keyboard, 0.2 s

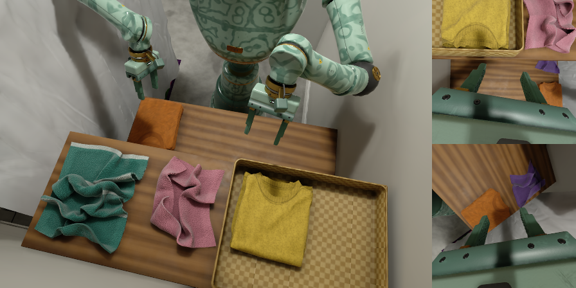R -247 821 524, -3 93 -38, -49 -34 -80, 61. L 101 687 302, -22 84 -50, -92 0 40, 69. Base. Camera 1202, -2 93 37, 100 3 0

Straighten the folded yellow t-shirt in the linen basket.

esc
